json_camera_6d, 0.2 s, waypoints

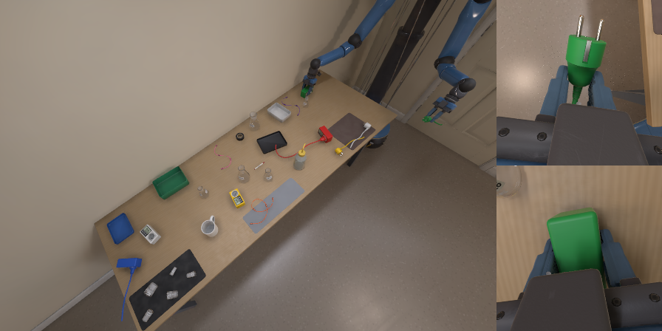R 472 -604 1691, -10 63 77, -69 -60 40, 49. L 1118 -287 1276, -42 71 57, -44 -70 56, 27. Base. Camera 1257, -9 -48 -87
{"right": {"position": [0.472, -0.604, 1.691], "rotation": [-0.715, 0.492, -0.496, -0.692, -0.598, 0.405], "gripper": 0.049}, "left": {"position": [1.118, -0.287, 1.276], "rotation": [-0.797, 0.015, -0.604, -0.439, -0.702, 0.561], "gripper": 0.027}, "base": [0.000, 0.000, 0.000]}

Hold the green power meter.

{"right": {"position": [0.472, -0.604, 1.690], "rotation": [-0.715, 0.492, -0.496, -0.692, -0.598, 0.404], "gripper": 0.039}, "left": {"position": [1.119, -0.288, 1.276], "rotation": [-0.796, 0.015, -0.604, -0.439, -0.702, 0.561], "gripper": 0.000}, "base": [0.000, 0.000, 0.000]}
